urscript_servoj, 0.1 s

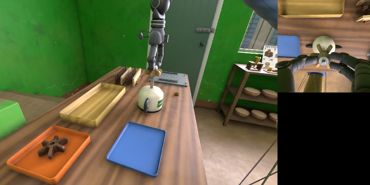R joints 132 23 -121 103 -69 34 -107, 745 -82 218, -1 1 -100, 5 -100 -1, 35, tips 0 -31 158, 15 27 160, -15 27 160. Torso joints 524. Camera 586 527 394, 32 -84 -45, -93 -38 5
servoj([2.2971, 0.4004, -2.1122, 1.7918, -1.2047, 0.5997, -1.8746])
rq_move(196)
set_thumb([0.000, -0.031, 0.158])
set_index([0.015, 0.027, 0.160])
set_middle([-0.015, 0.027, 0.160])
set_torso([0.524])

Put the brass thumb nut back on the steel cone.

servoj([2.3055, 0.3977, -2.1097, 1.7851, -1.2118, 0.6110, -1.8804])
rq_move(194)
set_index([0.015, 0.028, 0.160])
set_middle([-0.015, 0.029, 0.160])
